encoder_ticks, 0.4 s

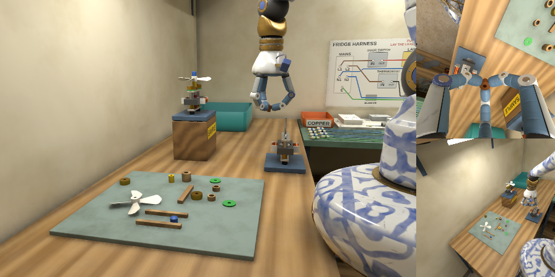R joints 46 11 11 117 -2 51 -37, 365 -223 173, 1 0 -100, 100 5 1, 12, tips 0 -15 132, 11 7 132, -12 6 131. Torso joints 491. Base. Camera 211 558 290, 37 -90 -24, -92 -38 -1
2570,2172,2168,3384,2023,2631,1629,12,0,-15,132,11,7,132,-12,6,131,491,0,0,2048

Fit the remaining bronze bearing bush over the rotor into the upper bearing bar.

2693,2212,2172,3323,2007,2653,1445,0,0,-9,129,3,2,126,-6,2,127,492,0,0,2048
